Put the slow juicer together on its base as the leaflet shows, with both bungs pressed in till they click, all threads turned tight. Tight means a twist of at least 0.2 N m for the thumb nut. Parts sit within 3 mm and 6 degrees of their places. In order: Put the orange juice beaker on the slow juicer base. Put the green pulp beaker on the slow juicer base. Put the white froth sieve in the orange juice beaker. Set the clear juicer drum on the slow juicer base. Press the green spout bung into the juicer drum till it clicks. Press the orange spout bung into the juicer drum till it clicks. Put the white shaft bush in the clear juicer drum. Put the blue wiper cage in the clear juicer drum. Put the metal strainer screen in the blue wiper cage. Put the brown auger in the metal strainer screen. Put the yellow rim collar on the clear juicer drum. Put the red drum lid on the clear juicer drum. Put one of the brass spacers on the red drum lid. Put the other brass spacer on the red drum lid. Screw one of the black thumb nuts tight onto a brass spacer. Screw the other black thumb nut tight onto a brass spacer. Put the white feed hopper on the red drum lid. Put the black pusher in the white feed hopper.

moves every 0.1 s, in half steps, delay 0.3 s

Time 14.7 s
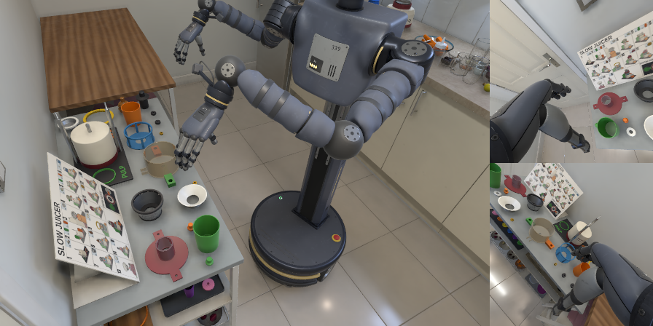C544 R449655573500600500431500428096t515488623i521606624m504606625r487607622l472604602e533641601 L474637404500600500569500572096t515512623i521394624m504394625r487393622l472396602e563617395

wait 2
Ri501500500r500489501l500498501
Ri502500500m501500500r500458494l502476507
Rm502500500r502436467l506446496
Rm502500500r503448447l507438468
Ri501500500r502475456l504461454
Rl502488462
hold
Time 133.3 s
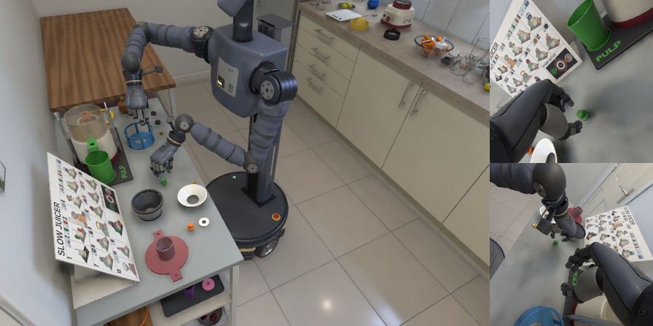C544 R405693511500600500525500403030t515524624i524569625m506569625r490540566l478539560e389646613 L427726469502599490580505560019t515477624i515429625m507457574r490460566l479461559e515719480

Le496498491
hold
L502500499500500500500
hold
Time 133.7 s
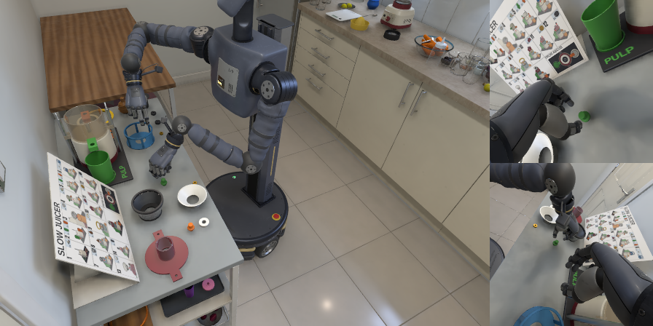C544 R405693511500600500525500403030t515524624i524569625m506569625r490540566l478539560e389646613 L426725467500600500575500567019t515477624i515429625m507457574r490460566l479461559e514718478

hold
Lt500504501i500495501m499500504
Lt500514502i500483502m499495521
Lt500526501i503476501m498473543
L500500500t500530498i507473498m497449545
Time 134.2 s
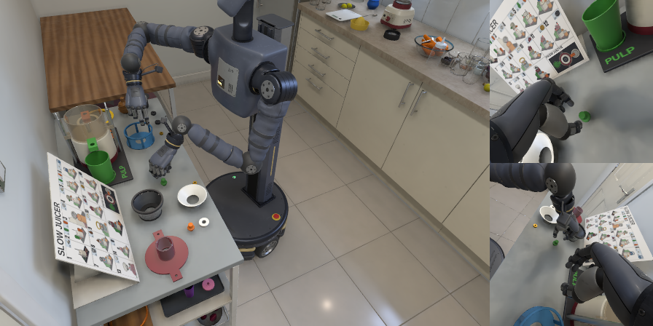C544 R405693511500600500525500403030t515524624i524569625m506569625r490540566l478539560e389646613 L427725467500600500574500567019t515477624i515429625m507457574r490460566l479461559e514718478

Lt500522497i508480497m500443529
Lm503463508
Lm503481500
hold
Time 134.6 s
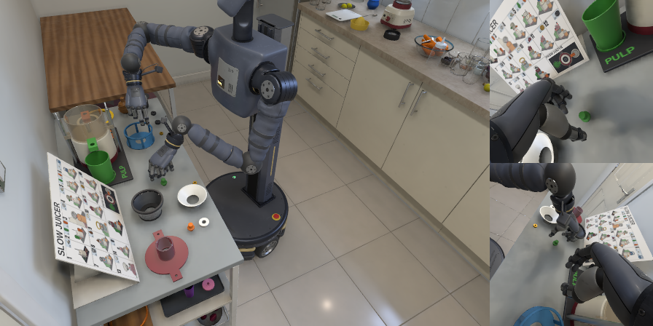C544 R405693511500600500525500403030t515524624i524569625m506569625r490540566l478539560e389646613 L427725467500600500575500567078t515505625i520401626m503423622r490460566l479461559e514718478

Lt500496501i500505501m500505500
Lt500488501i500512501m500512500
Lt500485501m500512500
Lt500487500m500512500
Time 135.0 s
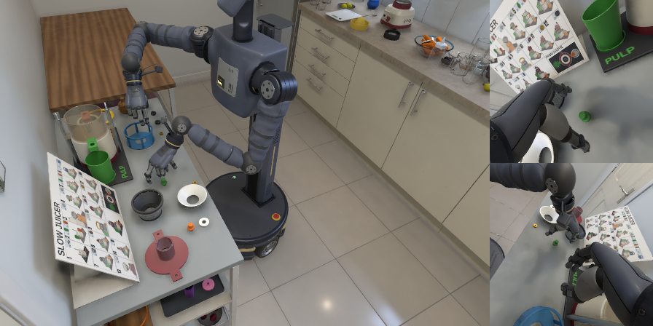C544 R405693511500600500525500403030t515524624i524569625m506569625r490540566l478539560e389646613 L427725467500600500575500567096t515512623i523395625m506394625r490460566l479461559e514718478

Lt500489500i501507499m500512500
Lt500487500i500510499m500512500
Lt500487500i500510500m500512500
Lt500489500i500512500m500512500
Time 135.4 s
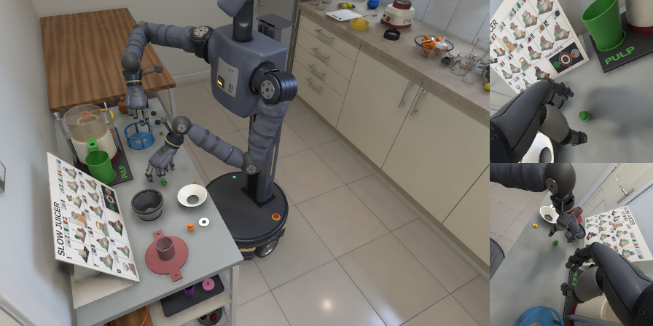C544 R405693511500600500525500403030t515524624i524569625m506569625r490540566l478539560e389646613 L427725467500600500575500567072t515496624i523408626m506410625r490460566l479461559e514718478

Lt500491500i500512500m500511500
Lt500493500i500512500m500505500
Lt500498500i500506500m500504500
Lt500497500i500503500
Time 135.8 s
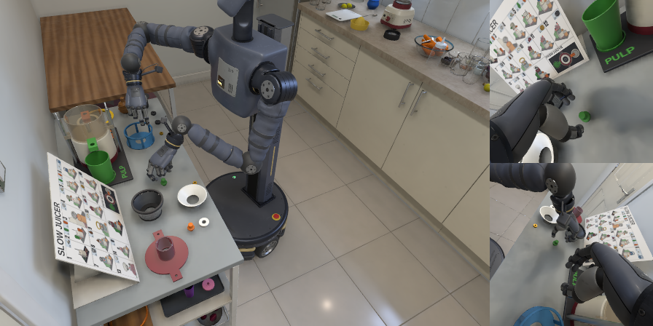C544 R405693511500600500525500403030t515524624i524569625m506569625r490540566l478539560e389646613 L427725467500600500575500567043t515482624i524421626m506425625r490460566l479461559e514718478

Lt500498499i500502499m500503499
Lt500498500i500501500m500501500
L500504500
L500520500e511500485
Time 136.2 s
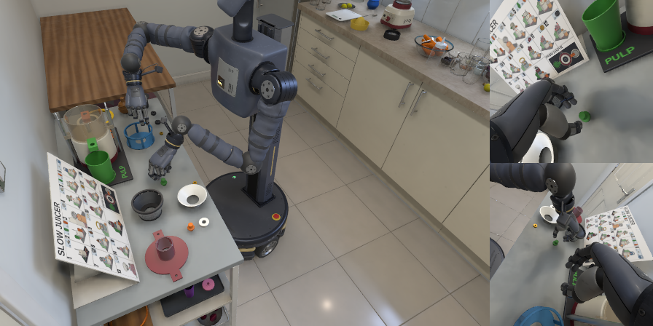C544 R405693511500600500525500403030t515524624i524569625m506569625r490540566l478539560e389646613 L427725467500600500575500567031t515476624i524431625m506431625r490460566l479461559e514718478

L501540502e520500470
L500546500e522498465
L500540500e517498467
L500522500e511498478
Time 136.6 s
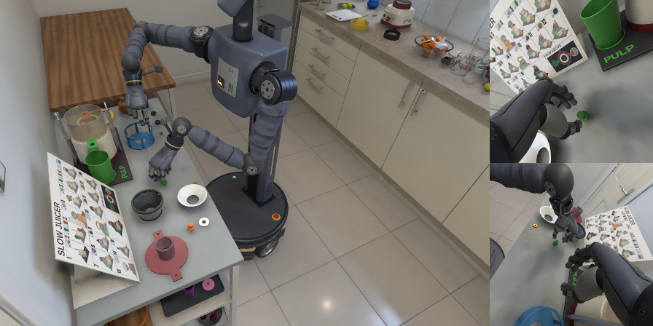C544 R405693511500600500525500403030t515524624i524569625m506569625r490540566l478539560e389646613 L427730467500600500574500567030t515476624i524431626m506431625r490460566l479461559e516718475

L501508502
hold
hold
Lt500496500i500505500m500504500
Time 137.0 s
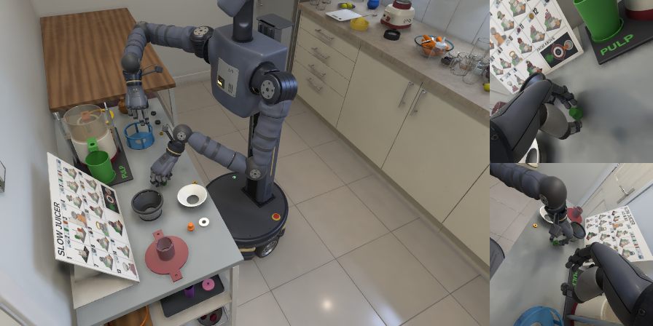C544 R405693511500600500525500403030t515524624i524569625m506569625r490540566l478539560e389646613 L427735467500600500575500567030t515476624i524431626m506431625r490460566l479461559e519718471

Lt500495500m500505500
Lt500495500i500506500m500505500
Lt500495500i500506500m500505500
Lt500496500i500506500m500505500
Lt500495500i500506500m500505500
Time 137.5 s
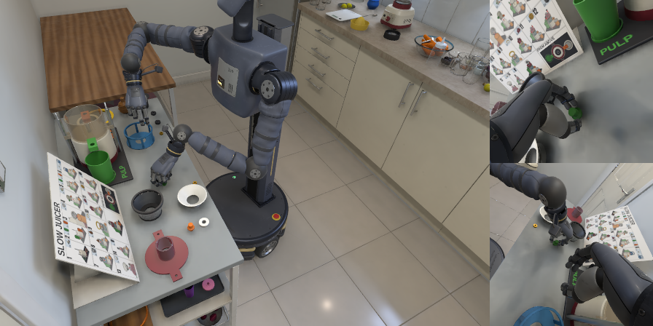C544 R405693511500600500525500403030t515524624i524569625m506569625r490540566l478539560e389646613 L427735467500600500575500567022t515472625i524435626m506435625r490460566l479461559e519718471

Lt500495500i500506500m500505500
Lt499500500i500506500m500500499
Lt500495498i499503498m500503498
Lt501488496i499505497m500505497r500500498l500500498
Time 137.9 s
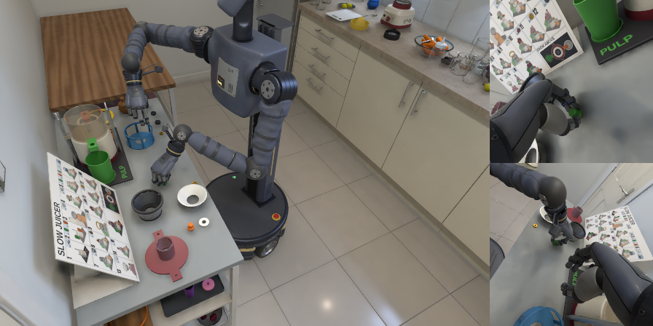C544 R405693511500600500525500403030t515524624i524569625m506569625r490540566l478539560e389646613 L427735467500600500575500567013t515468625i524441626m506439626r490460566l479461559e519718471

L500498500t502485495m500506498r500500497
L500486500t502489497m500504499l501500497e494494481
L499472498t502489497i498506498m499505498r500500497e486488467
L497456497t502489497i498507498r500500497l501499498e476488473
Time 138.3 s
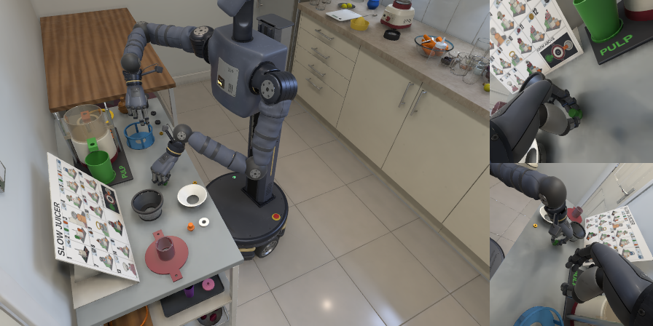C544 R405693511500600500525500403030t515524624i524569625m506569625r490540566l478539560e389646613 L427735467500600500575500567010t515467624i524443625m506441624r490460565l479460558e519718471

L490442496l500500498e463488485
L476426490t502488496r500500497l500500498
L463416485500502500500m500505498l500500498
L451414481499508503500r500499497l500499498e425464477
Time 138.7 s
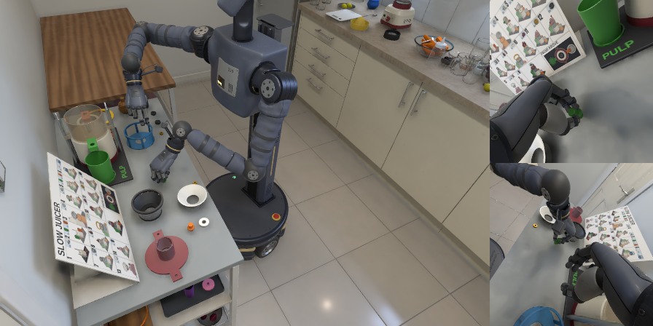C544 R405693511500600500525500403030t515524624i524569625m506569625r490540566l478539560e389646613 L426728467500600500574500567009t515466624i524442626m506442624r490460561l479460556e513715465

R501500497 L445416477499514503500l500499498e430448447
R510506483 L442418474498518505500r500499498l500499498e437430420
R522512463 L442420474498520505500e447418414
R535520438 L442422474498522505500t502487496i498509497m500506498r500499499l500499499e453410418
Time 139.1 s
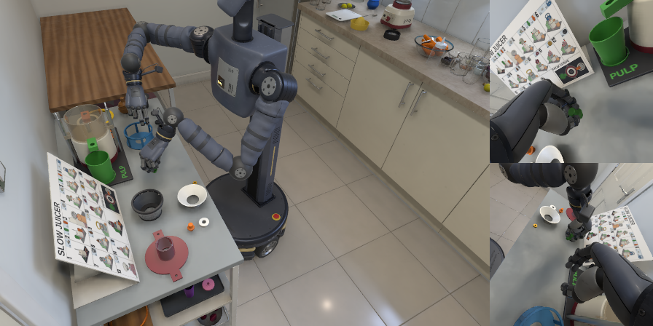C544 R405693511500600500525500403030t515524624i524569625m506569625r490540566l478539560e389646613 L417710464499600499577501564009t515466624i524442626m506442625r490459558l478459553e498707459

R545526421500502500500e468520407 L439422473498520505500t502485495m500507497e460404424
R550528412e474522394 L439424473498518505500i498510496r500499499e464400435
R551528410500502500500 L439424473498516505500r499499499e467396446
R553530409 L439424473498512505500e471394456
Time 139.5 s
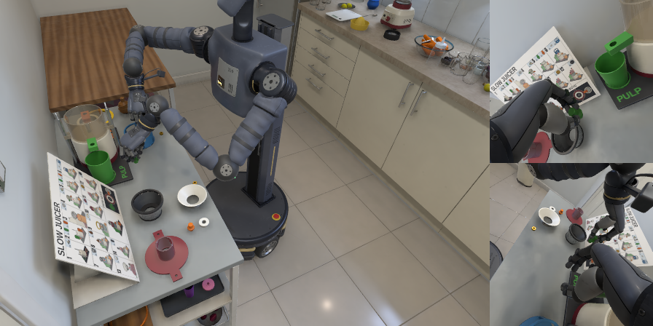C544 R411697501500600500525500403030t515524624i524569625m506569625r490540566l478539560e383650599 L404692458495600497586505551008t515466624i524442626m506442625r490458557l478458551e487688441

R553530409 L439424473e463410483
R552528407498502501500 L442426474e459430506
R551530410 L449432480
R551530410498502501500 L462448486
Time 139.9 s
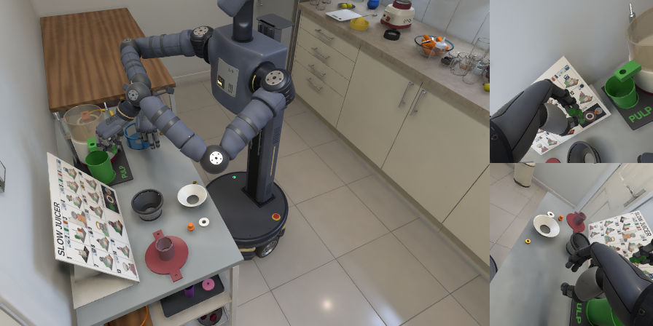C544 R422703481500600501524501403030t515524624i524569625m506569625r490540566l478539560e381656574 L390676452492600496590509542008t515466624i524443625m506442624r490457556l478458551e479665432

R553530409500504500500 L476466490
R552530407 L489482494
R552530407e546518407
R551530410498502501500e552514411
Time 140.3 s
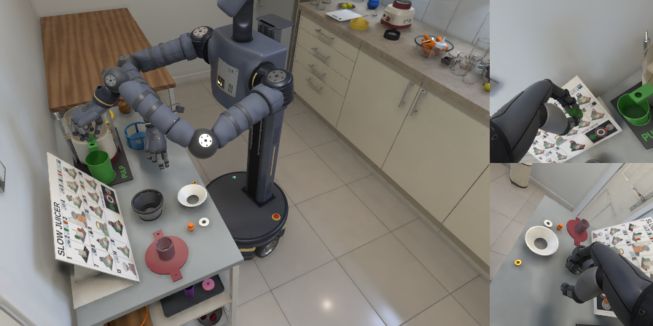C544 R434710461500600501523501403030t515524624i524569625m506569625r490540566l478539560e387662550 L380663448492600497590508542008t515466624i524443625m506442624r489457556l478458551e472655436

R551528410e558514415
R551530408e566516419
R551530408498502501500e572514423
R548530413e576510428
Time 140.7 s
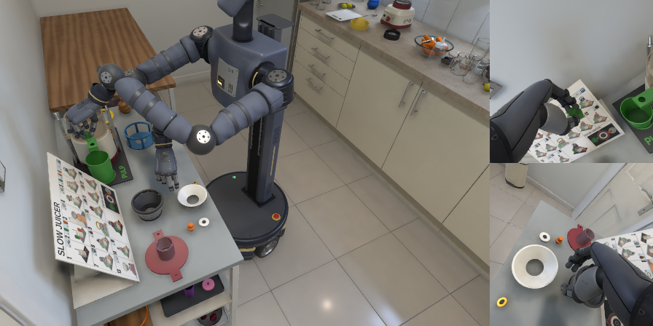C544 R446716441500600501521501402030t515524624i524569625m506569625r490540566l478539560e399666530 L379661447492600496590509542008t515466624i524443625m506442624r489457556l478458551e472655436

R544526419e577506436
R533520439e563504454 L501498502
R520512459e544502471
R507506480
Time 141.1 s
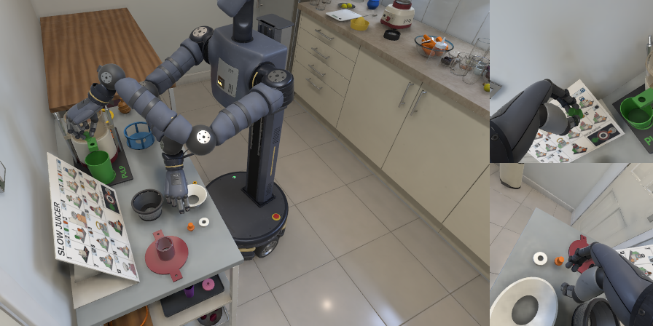C544 R457723422500600501520501402030t515524624i524569625m506569625r490540566l478539560e416668514 L380661447492600496590509542008t515466624i524443625m506442624r489457556l478458551e472655436

hold
hold
hold
R498522501
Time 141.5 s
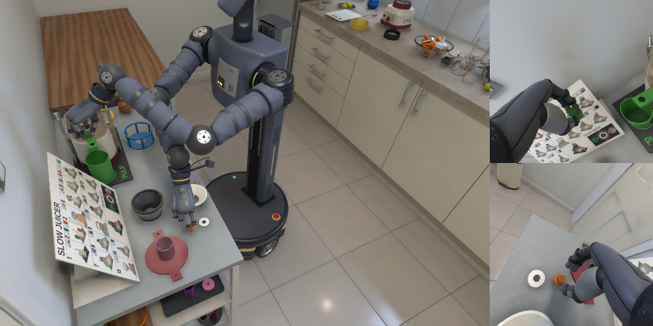C544 R461725414500600501520501402030t515524624i524569625m506569625r490540566l478539560e422668510 L380661447492600496590509542008t515466624i524443625m506442624r489457556l478458551e472655436

R496542500
R496546500
R498540501
R500524500
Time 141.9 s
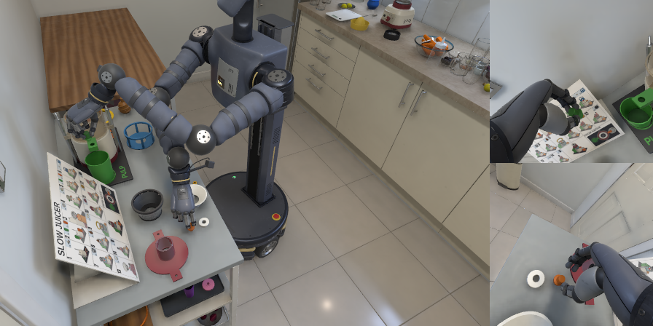C544 R461729414500600500520501402030t515524624i524569625m506569625r490540566l478539560e423670510 L380661447492600496590509542008t515466624i524443625m506442624r489457556l478458551e472655436

hold
hold
hold
hold
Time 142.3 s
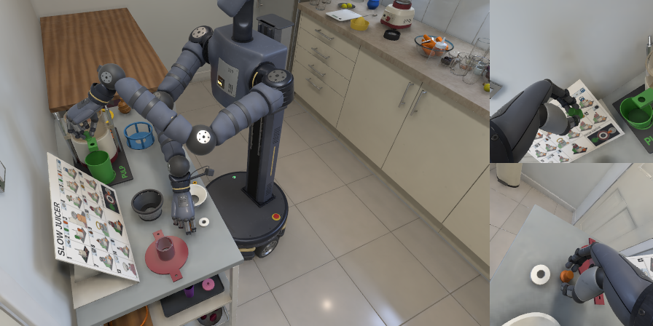C544 R460735414500600500520500402030t515524624i524569625m506569625r490540566l478539560e425673510 L380661447492600496590509542008t515466624i524443625m506442624r489457556l478458551e472655436

Rt500504500i500497500m500495500 L500484500
L500468500
Ri500497500 L501464502m500508496
Rt500503500i500497500m500495500 L501470502
Rt500503500i500497500m500495500 L500480500
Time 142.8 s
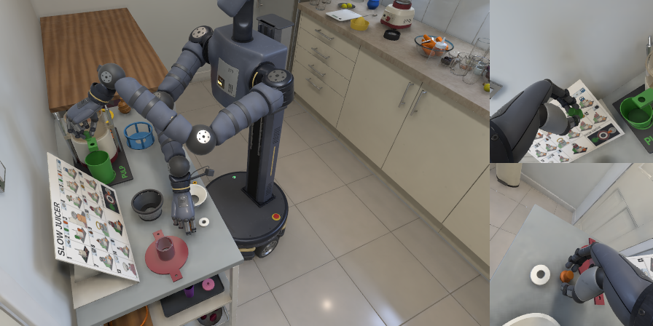C544 R460735414500600500520500402026t515526624i524567625m506567625r490540566l478539560e425673510 L379659447492600496590509542008t515466624i524443625m506442624r489457556l478458551e472653436

Ri500496500m500495500
Rt500503500i500496500m500495500
Rt500503500i500496500m500495500
Ri500496500m500495500
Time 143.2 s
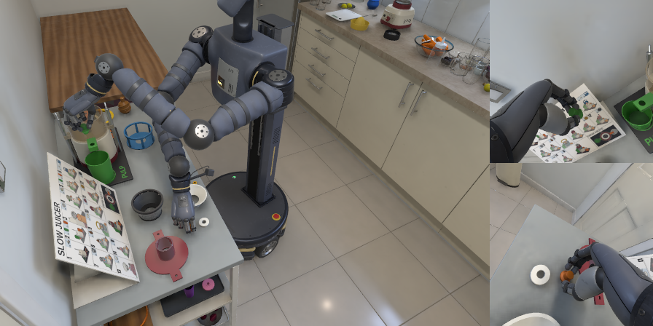C544 R460735414500600500520500402017t515530624i524564625m506561625r490540566l478539560e425673510 L380654447492600496590509542008t516466624i524443625m507442624r489457556l478458551e471650436

Rt499498500i500496500m500494499
Ri500496500m500500499
Ri500496500
Rt500501500i500496500
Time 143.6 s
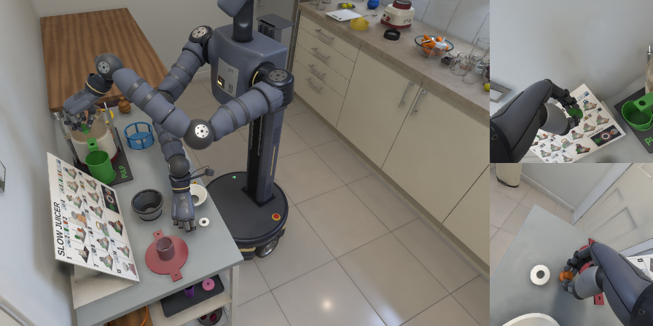C544 R460735414500600500520500402012t516531624i524559625m507557626r490540566l478539560e425673510 L380654447492600496590509542008t516466624i524443625m507443624r489457556l478458551e471650436

R500498500t501504500i499499500m500498500
R500488500t501510498i499498499m499495499r500500498l501500498
R499474503r500500497
R489460509i499496498l501500497
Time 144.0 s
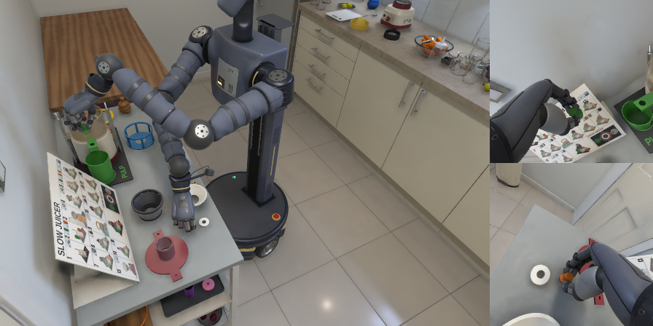C544 R460735414500600500520500402013t515528624i524555626m507557625r490540566l478539560e425673510 L380654447492600496590509542008t516466624i524443625m507443624r489457556l478458551e471650436

R475452517499500498500t501509497i499495498m500496498r500500497l501500497
R457448531t501511497i498494498m500495498r500500497e442474528
R441444541l501500498e430468540
R431446548t501512497i498492498m500494498r500500497l500500498
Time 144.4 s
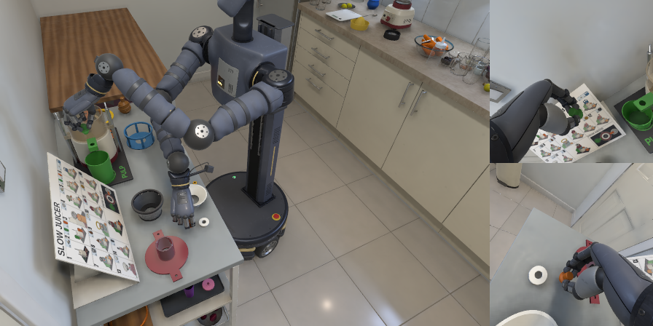C544 R459729415500600500520500402010t515531624i524556625m506555625r490540563l479539557e420670512 L380654447492600496590509542008t516466624i524443625m507443624r489457556l478458551e471650436

R426452550t501514496i499491497m500494497l500500498
R422462552t501515495i499490496m500493496r500501497l500500498
R420470552t501517495l500501498
R416480554
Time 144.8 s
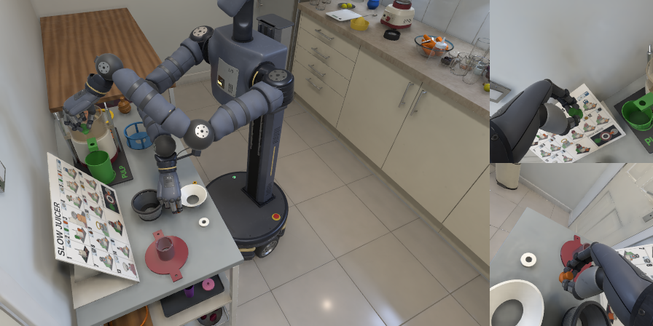C544 R445717424500600500520500402009t515531624i523556626m506554625r490540560l479539554e405665522 L380654447492600496590509542008t516466624i524443625m507443624r489457556l478458551e471650436

R414488555r499501498e454486567
R415492557t501511497i498494498m499496498l500501499
R416492554m499495498r500501499
R422494552r500502499l500501499
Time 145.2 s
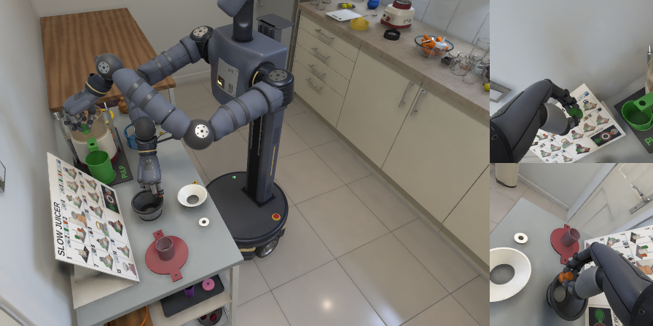C544 R427711436501600500520500402008t515532624i524555625m507554625r490541558l479540552e393662536 L380654447492600496590509542008t516466624i524443625m507443624r489457556l478458551e471650436

R428494547
R445492535
R464492523
R483496511
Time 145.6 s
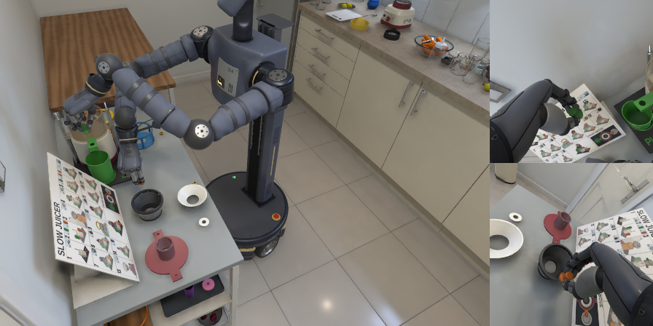C544 R409710447501600500520500402009t515532624i524556626m506554625r490542556l478541551e387661550 L380654447492600496590509542008t516466624i524443625m507443624r489457556l478458551e471650436

hold
R500500500
hold
B500500499
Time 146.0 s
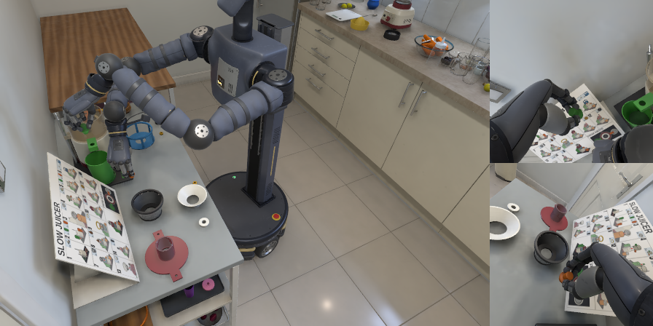C544 R403709451501600500520500402009t515532624i524556626m506554625r490543556l478541551e386660554 L380654447492600496590509542008t516466624i524443625m507443624r489457556l478458551e471650436

B500500489
B500500472
L497500503 B500500454
R496500506 B500500444
L497500508499502498500 B500500443
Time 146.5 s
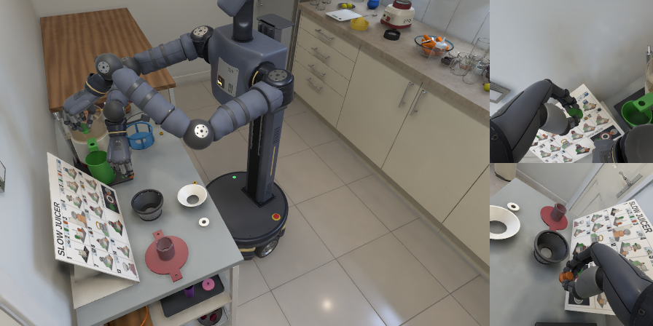C544 R401709453501600500518500402009t515532624i524556626m506554625r490543556l478541551e386660558 L378654449492600497591509540008t516466624i524443625m507443624r489457556l478458551e467650438

R501498502 Lt501485495 B500500451
L503498497 B500500466
L504498494 B500500485
R502500495 L503500492501498502500
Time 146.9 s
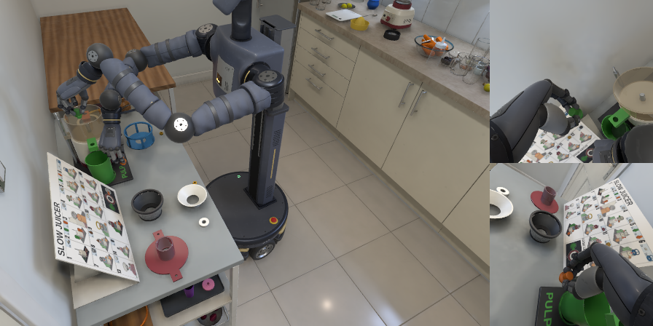C544 R387709474501600500502500400009t515532624i524556626m506554625r490543556l478541551e390660579 L363654474492600498597508524008t516466624i524443625m507443624r489457556l478458551e450650447

hold
hold
hold
hold
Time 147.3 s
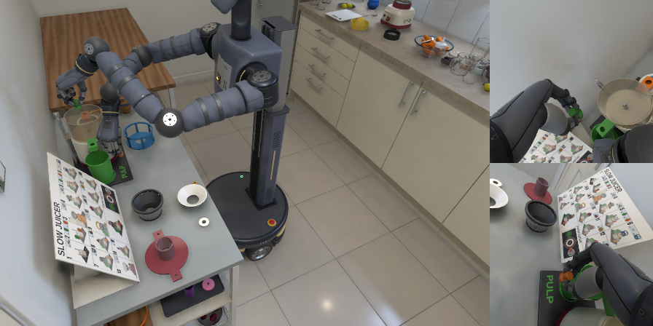C544 R384708479501600500497500400009t515532624i524556626m506554625r490543556l478541551e391660582 L361654480491600498598509520008t516466624i524443625m507443624r489457556l478458551e448650448

R498486516
R496470532t500511497i498492497m500496498
R498452553
R502438568
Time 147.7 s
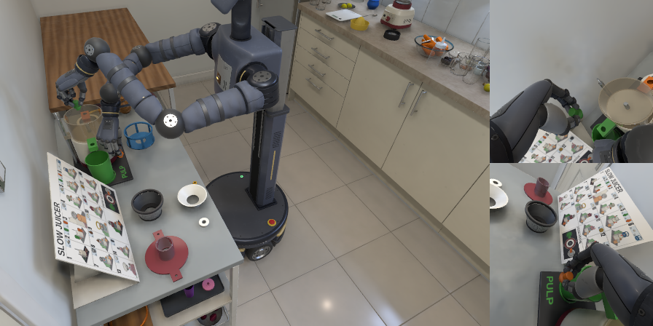C544 R385708479501600500498500400009t515532624i524556626m506554625r490543556l478541551e391660583 L361654479491600498597509520008t516466624i524443625m507443624r489457556l478458551e448650448

R503426576t500512497m500495498
R502422577t501514496i498491497
R495422576500508500500t501516495i498491496m500494497
R488422576500516500500i498490496m500493497e511460569 L502502499
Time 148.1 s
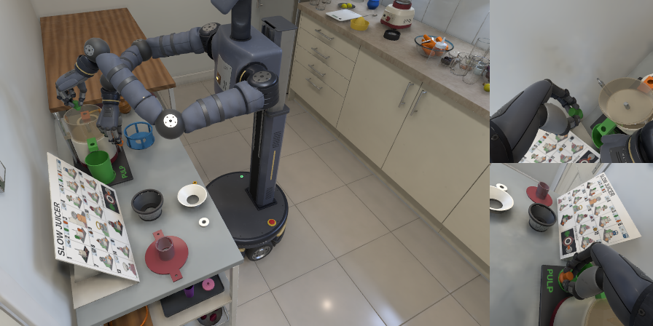C544 R384697491500600499497499400009t514531624i523556625m506554625r490543556l478541551e390654596 L361654479491600498598509520008t516466624i524443625m507443624r489457556l478458551e448650448

R482424577500524500500e516460569 L502516499
R472424574498528501500e519458568 L502536499
R463428572498532501500e521464563 L501562497
R455430568498534501500t501514496i498492497m499494497 L503580497
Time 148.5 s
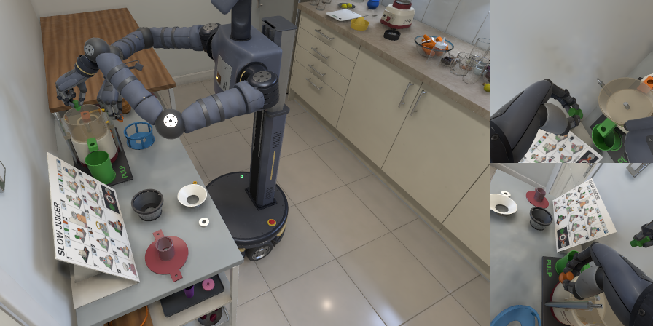C544 R382680508500600499489499401009t514531624i523555625m507554625r490543556l478541551e393646612 L361654479491600498598509520008t516466624i524443625m507443624r489457556l478458551e448651448

R445434566498536501500t501511497i499493498m499495498 L503588497
R435442563496538502500 L503582497
R428458556496536502500i499493497 L502564499
R425476544498532501500 L500542500
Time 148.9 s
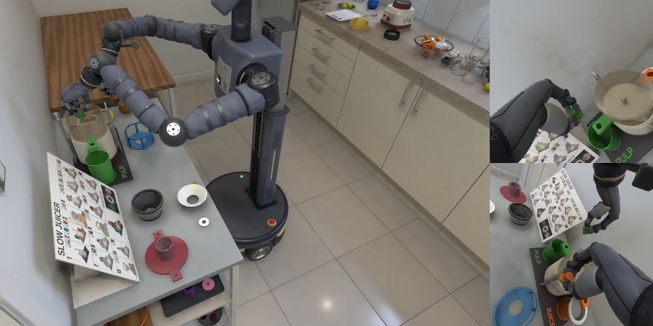C544 R373664524498600497465496407009t514531624i523556625m507554625r490543556l478541551e397639624 L362669479491600498597509520008t516466624i524443625m507443624r489457556l478458551e451662446

R426502526499528503500 L500520500
R433528506499526503500
R441558488499526503500t502513496i498492497m500494497 L501500497
R444578475499524503500t502515496e488522477
